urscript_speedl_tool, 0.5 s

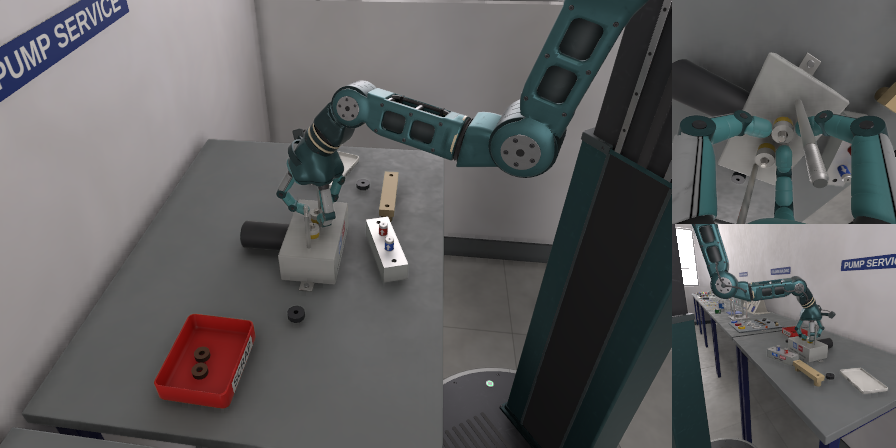R -53 615 805, -2 100 2, 99 2 -16, 29, tips 0 -23 136, 19 11 136, -19 11 136. Base. Camera 687, -2 62 78, 100 3 0

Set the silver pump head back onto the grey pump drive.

speedl(in_tool([0.001, 0.011, -0.030, 0.00, 0.00, 0.00]), a=5)
rq_move(205)
set_thumb([0.000, 0.000, 0.000])
set_index([0.000, 0.000, 0.000])
set_middle([0.000, 0.000, 0.000])
set_base([0.000, 0.000, 0.000])
